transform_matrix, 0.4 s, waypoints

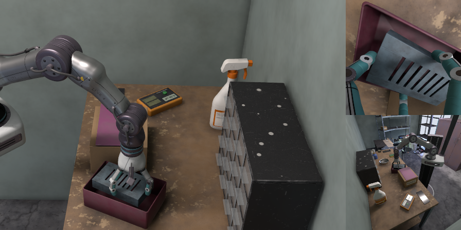R 253 -402 83, 0 -1 -100, -25 97 -1, 91, tips 0 -50 124, 46 27 123, -47 27 123. Camera -407 -1090 1056, 61 51 -61, 68 -73 6
matrix: -0.967 -0.254 0.004 0.253 -0.254 0.967 -0.007 -0.402 -0.002 -0.008 -1.000 0.083; gripper: 0.091; thumb: 0.000 -0.050 0.124; index: 0.046 0.027 0.123; middle: -0.047 0.027 0.123

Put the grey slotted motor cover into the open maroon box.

matrix: -0.967 -0.254 0.004 0.253 -0.254 0.967 -0.009 -0.402 -0.002 -0.010 -1.000 0.036; gripper: 0.077; thumb: 0.000 -0.039 0.123; index: 0.027 0.016 0.123; middle: -0.027 0.016 0.123
